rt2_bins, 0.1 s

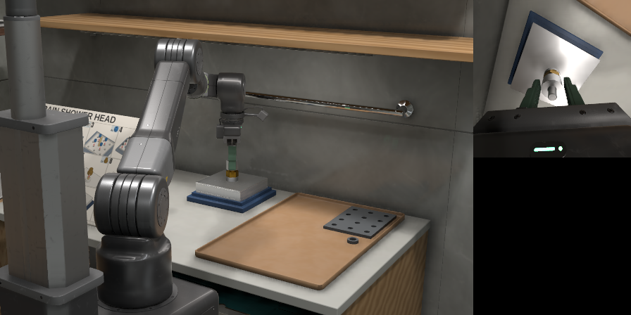R 746 227 106, 0 0 -100, -85 -53 0, 41. Base. Camera -892 -849 677, 81 52 -27, 55 -84 1

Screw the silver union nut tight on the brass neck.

0 128 128 128 128 128 167 159 128 128 128
